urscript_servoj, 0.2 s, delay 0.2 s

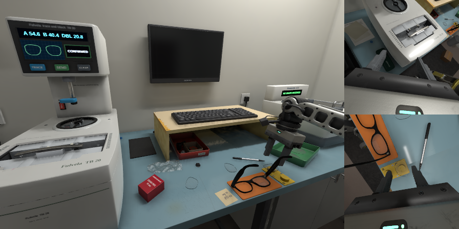R joints 103 72 -98 56 -79 96 -93, 435 -563 62, 4 17 -98, 98 -21 0, 53. L joints 63 64 -9 103 -78 99 -9, 430 314 274, 51 -54 -67, -73 -68 0, 80. Torso joints 363. Base. Head -20 17. Camera 128 -32 382, 90 -33 -29, -34 -94 0
servoj([1.7991, 1.2615, -1.7158, 0.9817, -1.3738, 1.6790, -1.6298]) # right
rq_move(132) # right
servoj([1.0912, 1.1235, -0.1610, 1.8054, -1.3625, 1.7356, -0.1610]) # left
rq_move(70) # left
set_torso([0.363])
set_base([0.000, 0.000, 0.0000])
set_head([-0.3478, 0.2982])

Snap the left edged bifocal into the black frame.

servoj([1.7803, 1.2493, -1.7134, 0.9538, -1.3783, 1.6904, -1.7833]) # right
servoj([1.0901, 1.1241, -0.1603, 1.8061, -1.3623, 1.7346, -0.1614]) # left
set_base([0.000, 0.000, 0.0003])
